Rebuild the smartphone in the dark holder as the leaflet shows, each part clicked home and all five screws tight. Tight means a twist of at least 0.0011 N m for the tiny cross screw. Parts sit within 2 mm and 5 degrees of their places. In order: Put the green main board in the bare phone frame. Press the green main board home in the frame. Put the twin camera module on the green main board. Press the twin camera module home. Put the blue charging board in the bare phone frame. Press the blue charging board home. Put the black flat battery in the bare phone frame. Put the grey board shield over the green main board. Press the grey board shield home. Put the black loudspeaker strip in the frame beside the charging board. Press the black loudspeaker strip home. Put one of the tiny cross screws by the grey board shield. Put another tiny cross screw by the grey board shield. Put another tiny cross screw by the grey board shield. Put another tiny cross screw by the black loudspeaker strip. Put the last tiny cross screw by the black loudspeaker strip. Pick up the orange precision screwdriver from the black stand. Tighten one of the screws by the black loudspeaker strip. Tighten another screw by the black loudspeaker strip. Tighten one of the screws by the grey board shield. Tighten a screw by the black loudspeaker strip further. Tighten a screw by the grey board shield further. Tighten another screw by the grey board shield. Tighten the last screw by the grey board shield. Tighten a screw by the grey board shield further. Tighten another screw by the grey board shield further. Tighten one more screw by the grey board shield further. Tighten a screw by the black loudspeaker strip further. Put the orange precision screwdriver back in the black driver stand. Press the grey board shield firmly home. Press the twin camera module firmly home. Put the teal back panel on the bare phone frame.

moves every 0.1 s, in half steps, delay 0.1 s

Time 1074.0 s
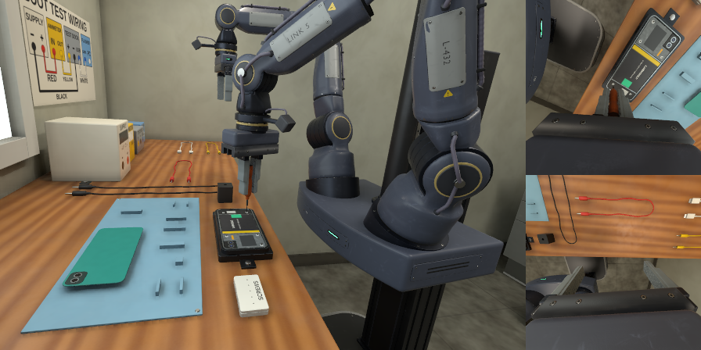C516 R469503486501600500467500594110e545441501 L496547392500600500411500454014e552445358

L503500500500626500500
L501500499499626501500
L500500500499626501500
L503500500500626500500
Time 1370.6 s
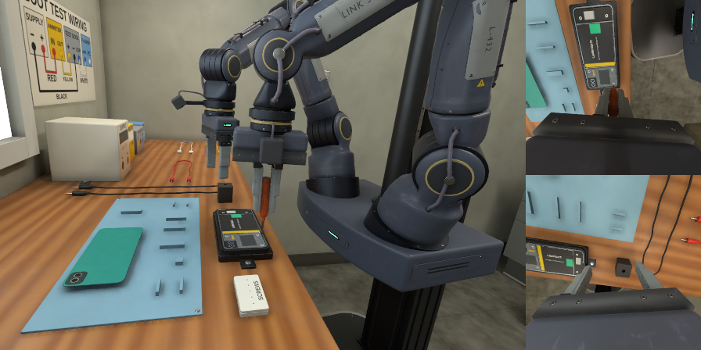C516 R476542411500600501454499589080e514445468 L504542360500600500597500526014e568439365

L503502497500394500500
L503504497500396500500
L503504497500396500500
L501504499500402500500
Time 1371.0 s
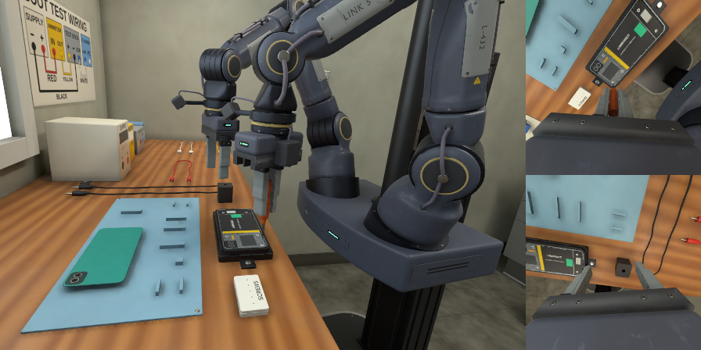C516 R476542411500600501454499589080e514446468 L504543359500600500553500585014e567438371

L503504500500414500500e485502541
L503504500500438500500e482502547
L503502500500456500500e484504546
L501500499500478500500
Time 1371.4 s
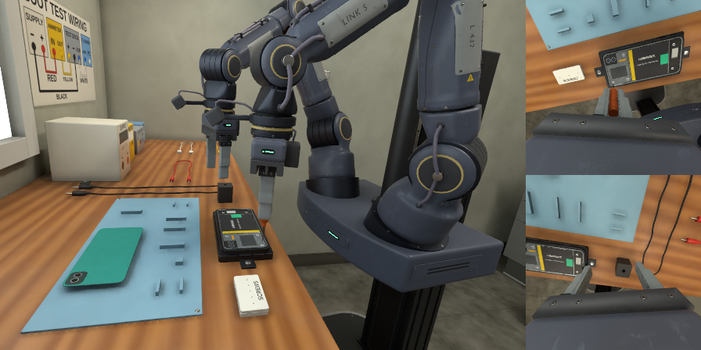C516 R476542411500600501454499589080e514445468 L504544359500600500500500600014e564439379

hold
hold
hold
L501502501
L500504503500508500500e492502514
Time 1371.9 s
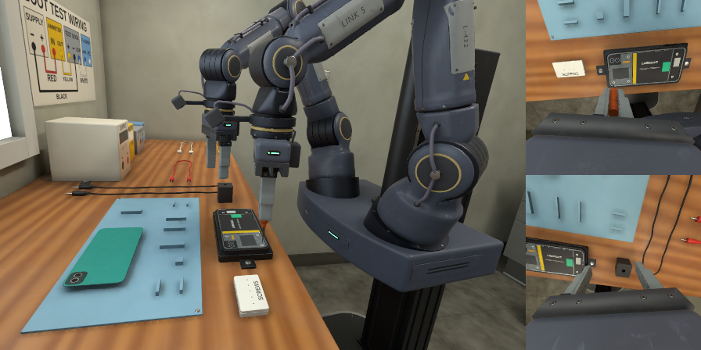C516 R476542411500600501454499589080e514446468 L504545359500600500494500600014e563439380

L501504501500548500500e496502501
L501500501499594501500
L503500500500620500500
L503500500500626500500e513498440
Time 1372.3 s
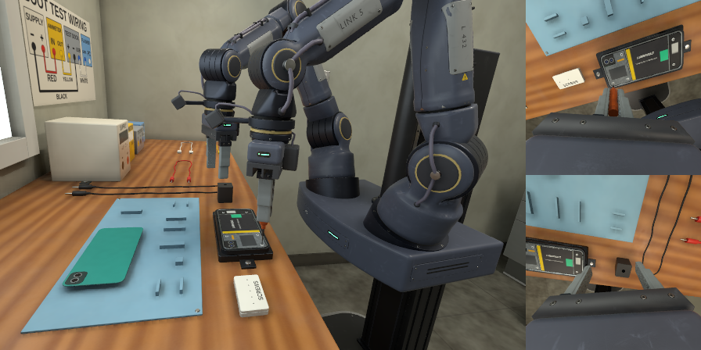C516 R476542411500600501454499589080e514446468 L504545359500600500537500593014e564439376

L503498500500626500500
L503498500500626500500
L501500501500626500500
L500500500500628500500
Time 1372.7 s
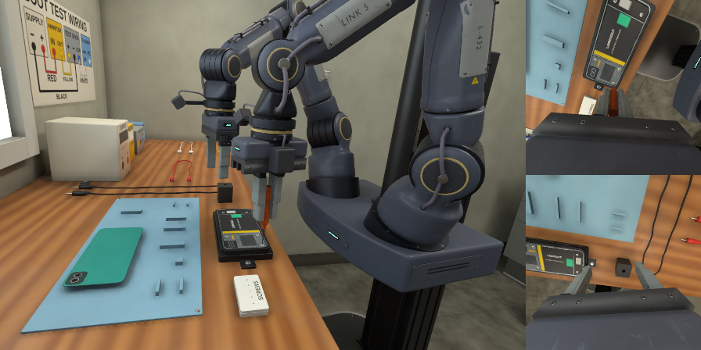C516 R476542411500600501454499589080e514446468 L504545359500600500595500530014e566439367

L500498500500628500500
L500498500500624500500
L501500501500626500500
L501500501500628500500
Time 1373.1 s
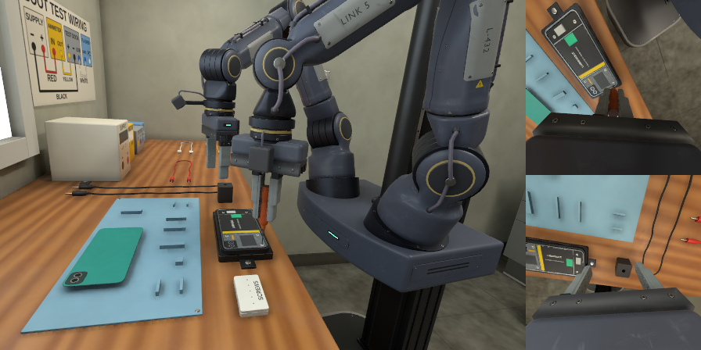C516 R476542411500600501454499589080e514446468 L504545359500600500583500444014e567440360

L501498501500626500500
L501498501500624500500
L501500501500626500500
L501500501500628500500
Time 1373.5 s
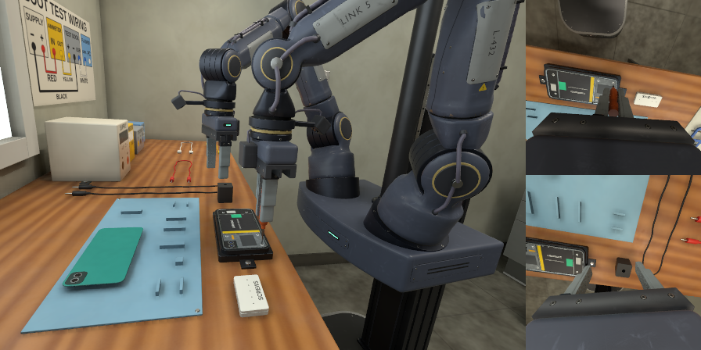C516 R476542411500600501454499589080e514446468 L504545359500600500509500400014e568441356

L501498501500628500500
L501498501500626500500
L501500501500626500500
L503500500500628500500
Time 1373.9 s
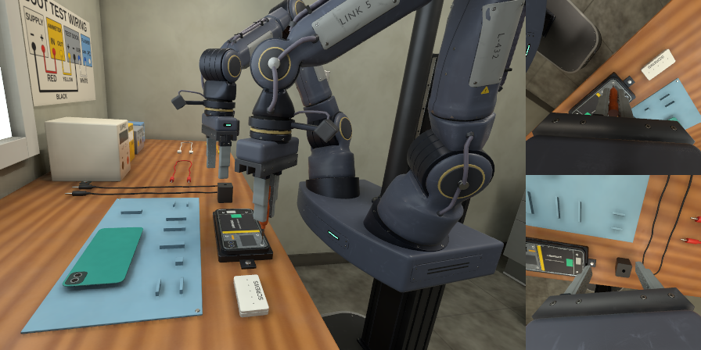C516 R476542411500600501454499589080e514446468 L504545359500600500428500431014e568442352

L503498500499628501500
L503498503499628501500
L503500503500626500500
L501500501500626500500e497504492
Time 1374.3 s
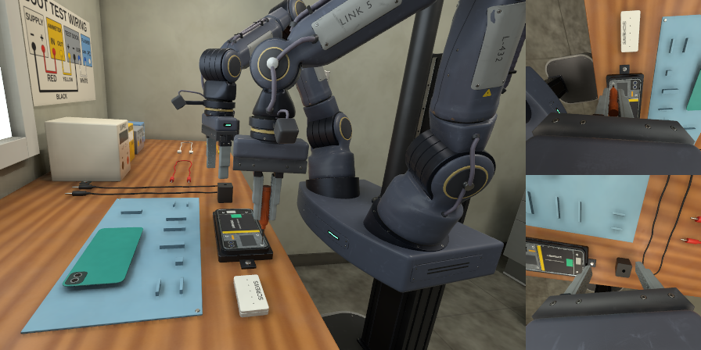C516 R476542411500600501454499589080e514446468 L504545359500600500401500514014e569443349

L500498500500624500500
L501498501500626500500
L501500501500626500500
L501500501501616501500
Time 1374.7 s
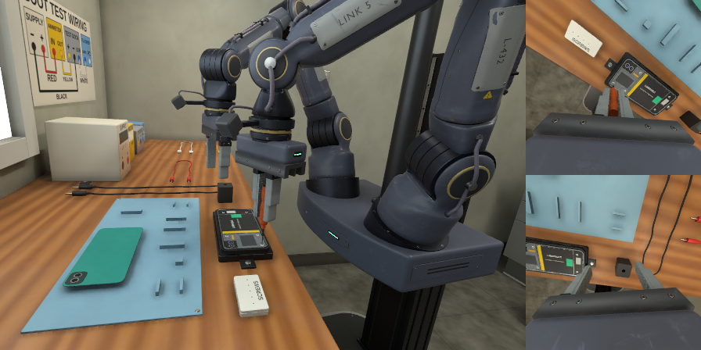C516 R476542411500600501454499589080e514446468 L504545359500600500448500586014e569444346

L501498501501576501500
L501498501500532500500
hold
hold
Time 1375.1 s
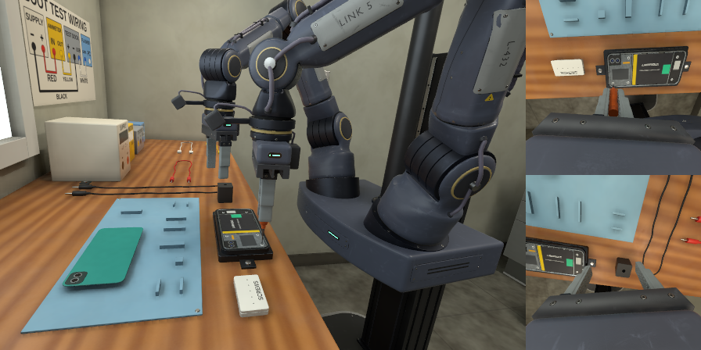C516 R476542411500600501454499589080e514446468 L504545359500600500491500600014e569445345

L503496500
L503494500500492500500
L501494501500450500500
L501496501500406500500
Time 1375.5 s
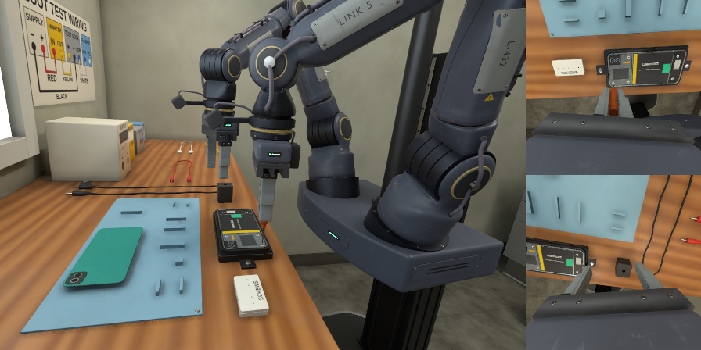C516 R476542411500600501454499589080e514446468 L504545359500600500486500599014e569444345

L501498501500380500500
L501498501499376501500
L501498501499374501500
L501498501500374500500
